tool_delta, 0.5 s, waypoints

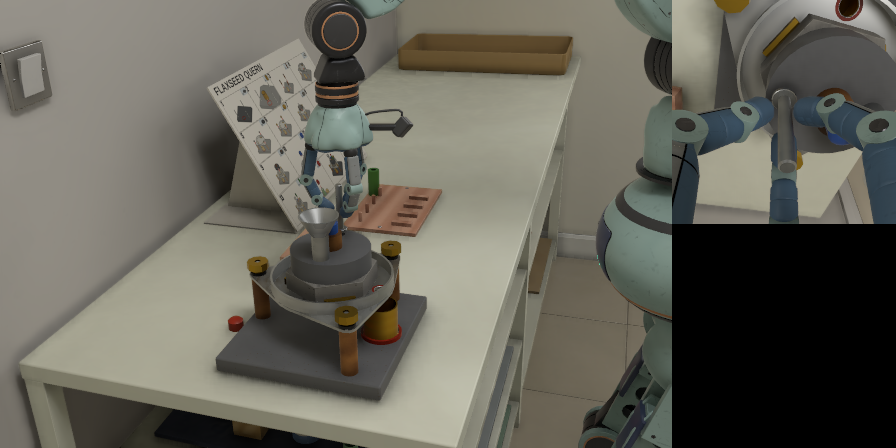R -15 442 1042, -2 100 -3, -57 -3 -82, 17, tips 0 -16 147, 14 8 146, -15 8 147. Base. Camera 647, -2 41 91, 100 5 0

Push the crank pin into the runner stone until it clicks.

R500499523500500500499t500500500i499500500m500500500 B500500500
